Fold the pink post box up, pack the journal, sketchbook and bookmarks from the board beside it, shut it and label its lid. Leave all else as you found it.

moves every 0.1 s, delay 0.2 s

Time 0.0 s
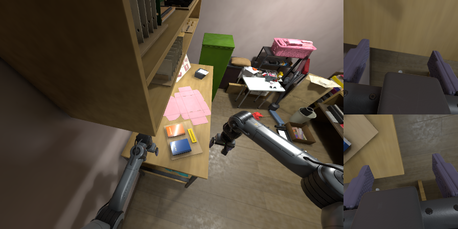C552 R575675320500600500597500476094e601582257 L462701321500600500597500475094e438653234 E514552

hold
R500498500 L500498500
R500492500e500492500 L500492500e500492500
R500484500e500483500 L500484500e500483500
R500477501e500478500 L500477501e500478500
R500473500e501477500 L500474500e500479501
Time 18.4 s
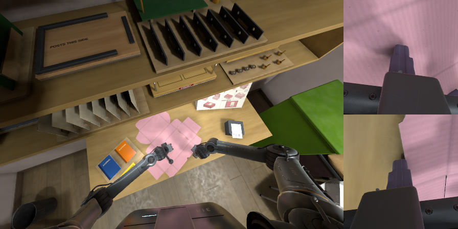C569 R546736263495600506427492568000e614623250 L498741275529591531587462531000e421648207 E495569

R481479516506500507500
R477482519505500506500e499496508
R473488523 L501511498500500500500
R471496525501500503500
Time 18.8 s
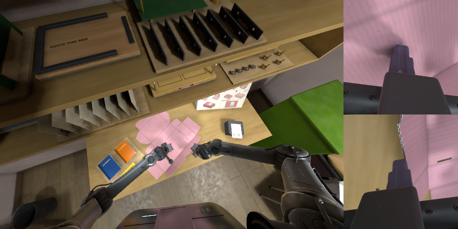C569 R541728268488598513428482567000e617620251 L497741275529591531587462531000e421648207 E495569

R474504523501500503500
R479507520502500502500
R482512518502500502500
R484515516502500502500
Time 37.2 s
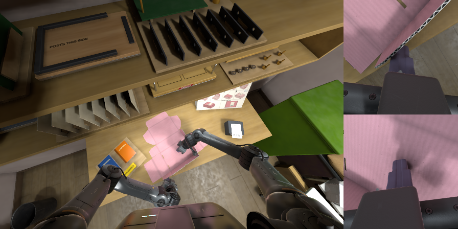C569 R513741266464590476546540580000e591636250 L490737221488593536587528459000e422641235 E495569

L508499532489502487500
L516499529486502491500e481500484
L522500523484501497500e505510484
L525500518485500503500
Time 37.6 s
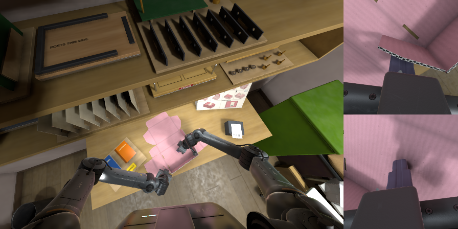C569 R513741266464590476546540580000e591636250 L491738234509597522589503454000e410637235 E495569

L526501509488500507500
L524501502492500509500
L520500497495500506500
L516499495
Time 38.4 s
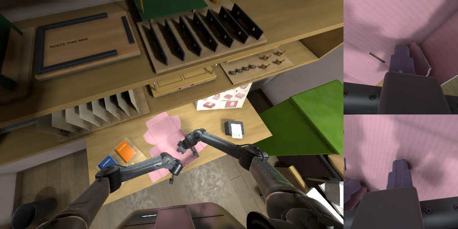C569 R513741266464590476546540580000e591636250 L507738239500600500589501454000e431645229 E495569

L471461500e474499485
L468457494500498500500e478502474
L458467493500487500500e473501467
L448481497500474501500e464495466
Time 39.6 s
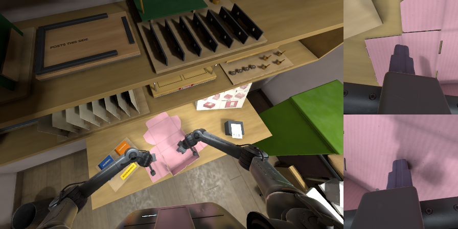C569 R513741266464590476546540580000e591636250 L459730253500600500593500538000e398638209 E495569

L494510505501493500500
hold
L500500499500500500500
hold
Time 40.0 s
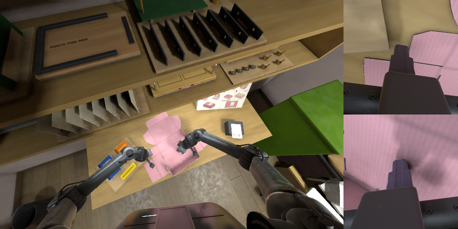C569 R513741266464590476546540580000e591636250 L454737257500600500584500554000e397637210 E495569

L500501500
L500507500
L500514501
L501514501
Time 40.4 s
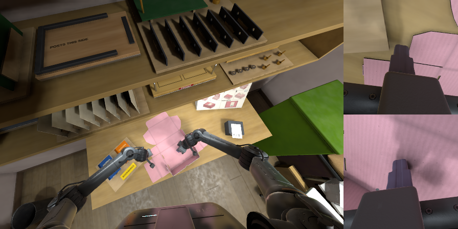C569 R513741266464590476546540580000e591636250 L454738257500600500584500554000e398638210 E495569

L503510502
L504505503
L506502504
L508501505
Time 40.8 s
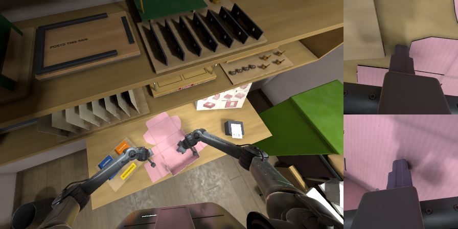C569 R513741266464590476546540580000e591636250 L455742257499600500584500554000e400639211 E495569

L510501506
L508500504
L508498504
L508494505502500497500
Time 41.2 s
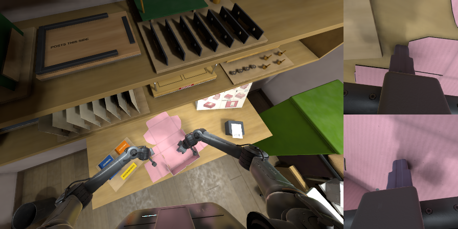C569 R513741266464590476546539580000e591636251 L456742258498600499584502554000e402640212 E495569

L509489505503500495500
L510484504504500492500
L512482505506500491500
L515480507506500490500
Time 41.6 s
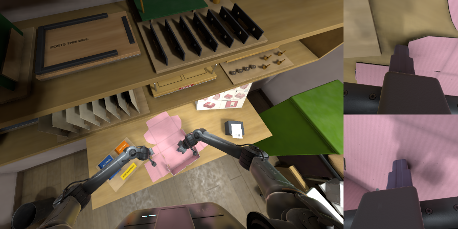C569 R513741266464590476546539580000e591636250 L457738259503600502584497554000e399638211 E495569

L518479509506500490500e489493497
L523481512e498498503
L527484514e510506508
L532490517e518511512
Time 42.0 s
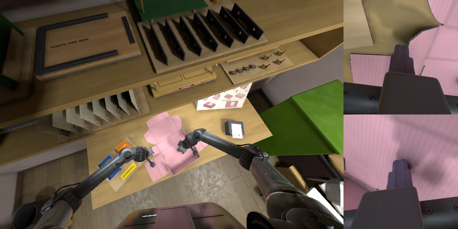C569 R513741266464590476546539580000e591636251 L461730261512599508583485553000e395636209 E495569

L527497516
R500508499 L525502516
L524507515
L521512514
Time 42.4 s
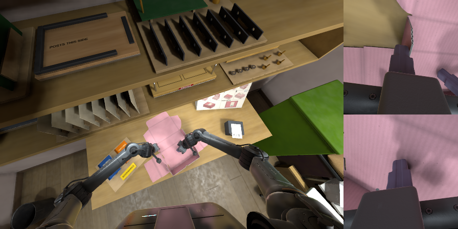C569 R513741266464590476546539580000e591636250 L474728269514599509583483553000e404640215 E495569

L518515512
L514518509
L511519506
L507519504
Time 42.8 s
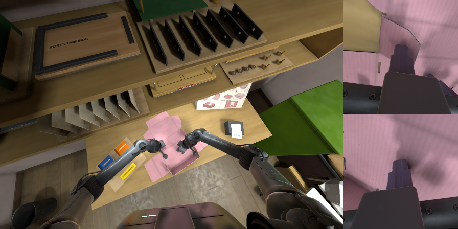C569 R513741266464590476546539580000e591636250 L482734274514599509583483553000e413643220 E495569

L504517502
L501510501
L499503499
L496491497e491498498
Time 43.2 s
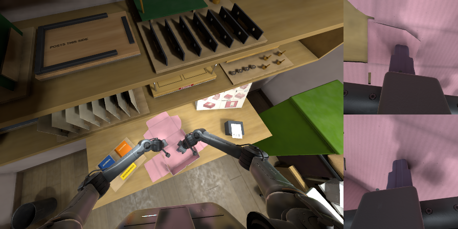C569 R513741266464590476546539580000e591636250 L484740276514599509583483553000e417644222 E495569

L491475494e484496494
L486460492499500501500e483496489
L484454490498500502500e489498487
L488469493499500502500
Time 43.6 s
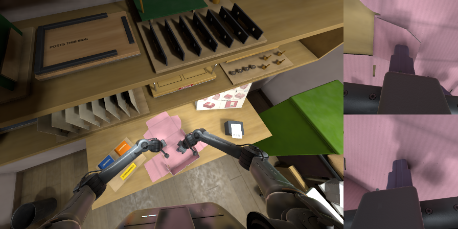C569 R513741266464590476546539580000e591636250 L481730273514599509583484553000e411643220 E495569

L494489497
hold
hold
hold
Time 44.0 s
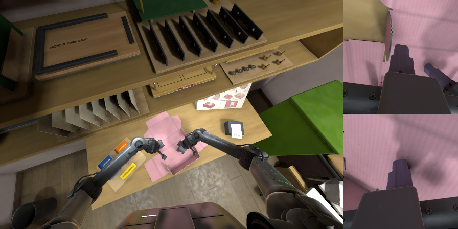C569 R513741266464590476546539580000e591636250 L479722272512599508584485553000e410642217 E495569

hold
hold
hold
L498500499
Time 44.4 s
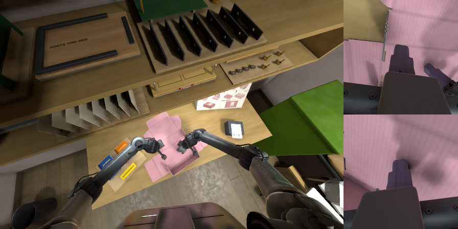C569 R513741266464590476546539580000e591636250 L479722272512599508584486553000e410643217 E495569

hold
hold
hold
L497499499500522503540
L494498498501544505540
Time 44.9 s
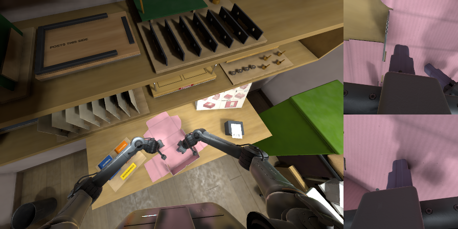C569 R513741266464590476546539580000e591636250 L478722272512599508584486553000e409642217 E495569

L491496499501551505540
L491497497500552505540
L491497498501551506540e495487529
L491497497501551506540
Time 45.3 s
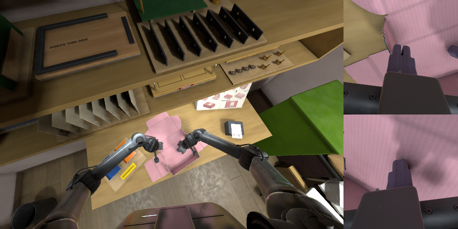C569 R513741266464590476546539580000e591636250 L476721271508600502598492484016e407638228 E495569

L492497497500551505540
L493501498500548505540
L495519498500529503535
L499537498500510501500
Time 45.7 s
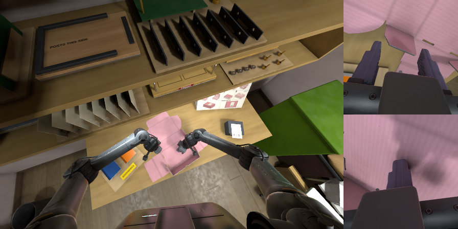C569 R513741266464590476546539580000e591636250 L472720270500600500560500420074e406633238 E495569

L501536495
L503525493
L505511491
L507500488500499499500
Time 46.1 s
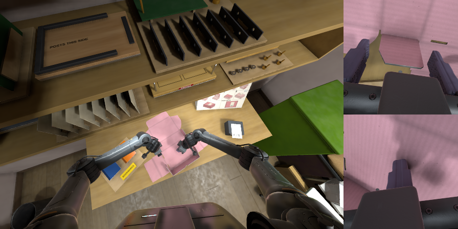C569 R513741266464590476546539580000e591636250 L473733269499600500552500415094e409635237 E495569

L507490488498499498500
L506484487495500497500
L509482484494500497500
L510484481494500497500
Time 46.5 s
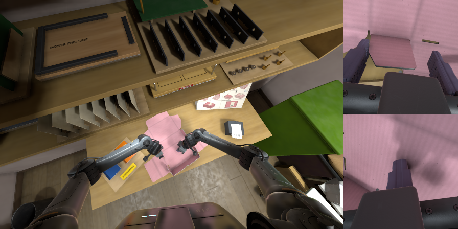C569 R513741266464590476546539580000e591636250 L475730265502600498553497415094e408636235 E495569

L512488478493501496500
L513491476493501496500
L514494475493500496500e503502499
L514497474492500496500
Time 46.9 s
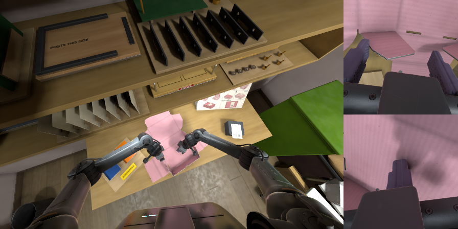C569 R513741266464590476546539580000e591636250 L479723259506599492552490415094e409636234 E495569

L513501474491500495500
L513505474491500495500
L511508477492501496500
L509509480493501497500
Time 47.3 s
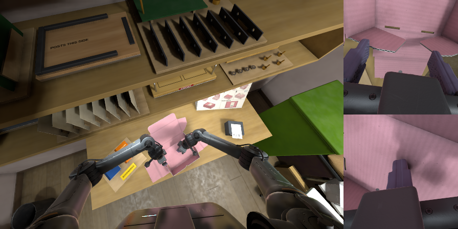C569 R513741266464590476546539580000e591636250 L484721251510598485552481417094e410637233 E495569

L507510482496500499500
L506510484500500501495
L502510490504500503500
L499509496506499504482
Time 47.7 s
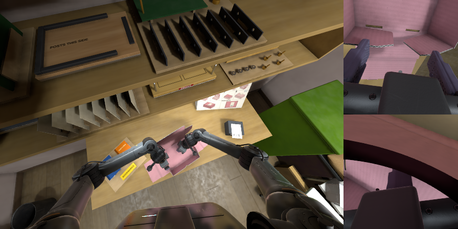C569 R513741266464590476546539580000e591636250 L488722244510598484551481416094e412639231 E495569

L497508499504499504500
L496508501502500502470
L496508501502500502500
L498506499503500503487
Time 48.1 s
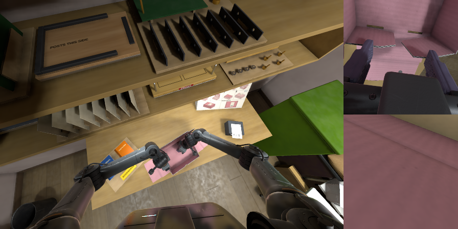C569 R513741266464590476546539580000e591636250 L488724245505600492552491415069e412640230 E495569

L498507499504500504500
L498507498505500503496
L498508498504500502500
L498508497502500502500
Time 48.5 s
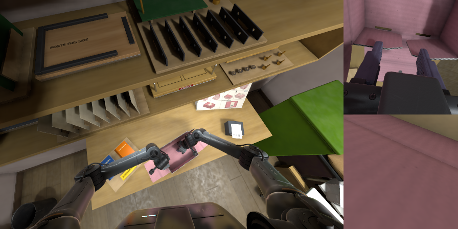C569 R513741266464590476546539580000e591636250 L487725247500600500553500415051e413640230 E495569

hold
L499508497
hold
hold
R500502499 L498508498
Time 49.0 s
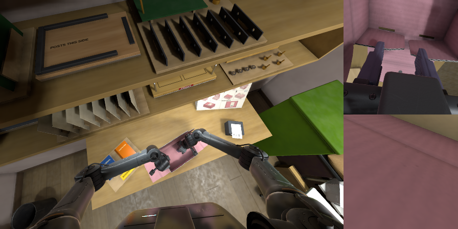C569 R513741266464590476546539580000e591636250 L487725247499600503552503415050e413640230 E495569

R501493499 L497508499498499500500
R507472501
R515452504501501499500 L497509499499499500500
R523446509502505496500e536479504
R529451511502508492500
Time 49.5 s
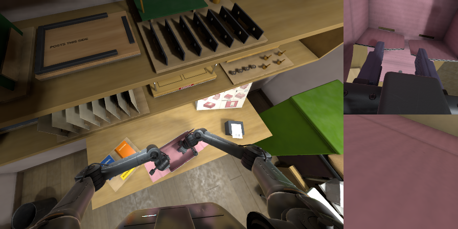C569 R515732266464591477547538580000e599633250 L487725247499600502553502415050e413640230 E495569

R539465518503510490500
R547481525503511490500
R552497528503511490500
R552507530504510490500
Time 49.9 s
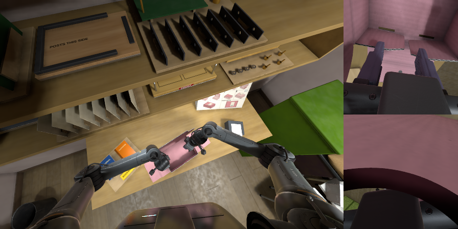C569 R530714273473595485560529575000e612624251 L486725247499600502553502415050e413640230 E495569

R550514530504510490500
R549517530503511490500
R548521529503511489500
R546525528504510490500
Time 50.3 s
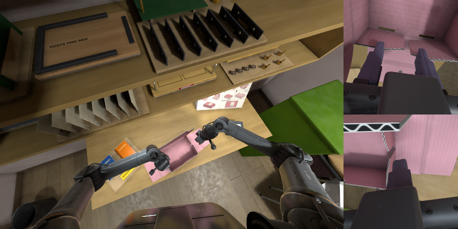C569 R552718286486599494575515565000e617619250 L486725247499600502553502415050e413640230 E495569

R538529523503508492500
R530530517502505494500
R519526512
R510521507501501499500
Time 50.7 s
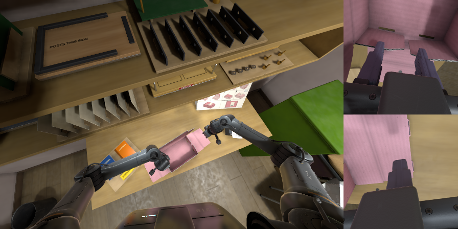C569 R571729297499600499584502554000e615621252 L486725247499600502553502415050e413640230 E495569

R503519502e491504504
R499519498
R497514499
R496510497
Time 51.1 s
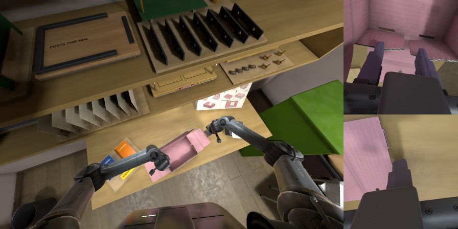C569 R575739300500600500585500553000e611624253 L486725247499600502553502415050e413640230 E495569

R496505497
R495502496
R494501496
R494501496
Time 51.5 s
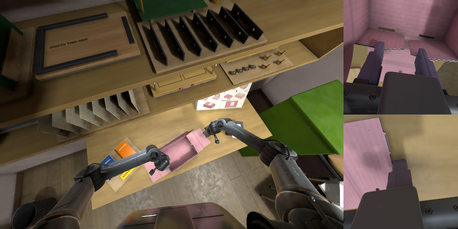C569 R573742299501600500585500553000e609625253 L486725247499600502553502415050e413640230 E495569

R495499497498499503500
R494497496497499505500
R494494496494500509500
R493491496492500513500
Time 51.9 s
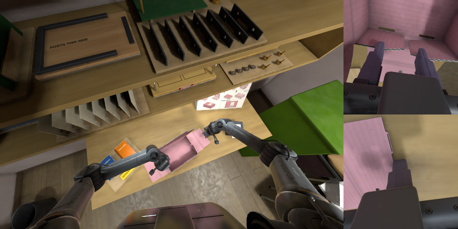C569 R573742299499600499585501553000e609625253 L486725247499600502553502415050e413640230 E495569

R491488495491500515500
R489487494490500516500
R487487493490499517500
R485487492490499516500
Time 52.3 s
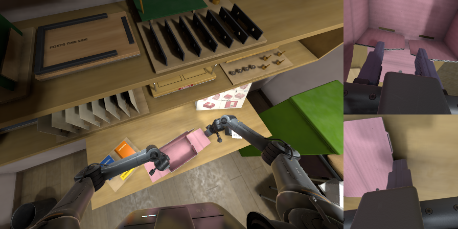C569 R572737298482598488583522551000e610623255 L486725247499600502553502415050e413640230 E495569

R482487490492500513500
R481489489494500510510
R481493489496500507500 L497509498499500500503
R482499489497500505530
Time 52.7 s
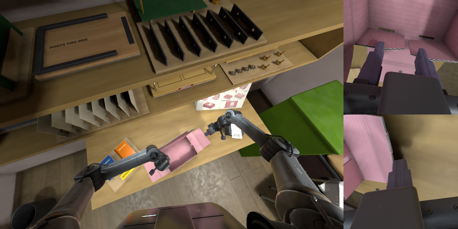C569 R569731296463590477577543548000e609622257 L487725247499600502553502415050e413640230 E495569

R480508488497500504500
R480514487497500504540
R483506489496500507529 L496509498
R483497489495500509534
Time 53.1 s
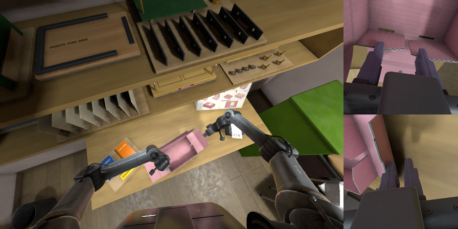C569 R562731292458587473574550546029e606624257 L487725248499600503553503415051e413640230 E495569

R484490489495500508500
R481487488496500506514
R478489485497500504500
R477492485498500503500
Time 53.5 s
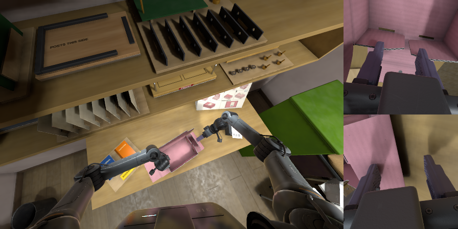C569 R555729288448579468567561542077e605625257 L487725247500600503552502415051e413640230 E495569

R484496489
hold
hold
hold
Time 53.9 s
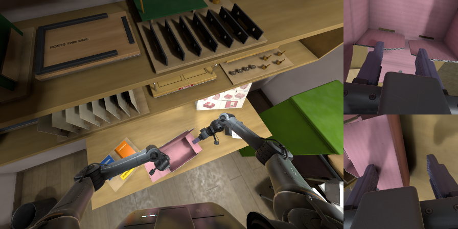C569 R547726283445577466565564540078e606626254 L487725248500600503552502415052e413640230 E495569

hold
R492500494501499498492 L496509499
R484499488502499497484 L495509500
R479499485503500495500
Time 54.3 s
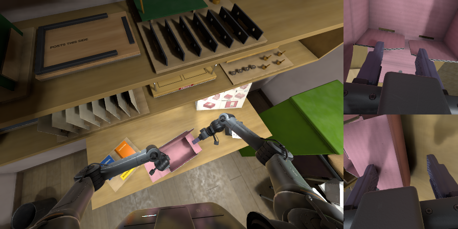C569 R547726283446577466565564541078e607627253 L487725248500600503552502415051e412640230 E495569

R479500485504500494478
R478501486507500494500
R480502488511500494497
R487504494515501493500
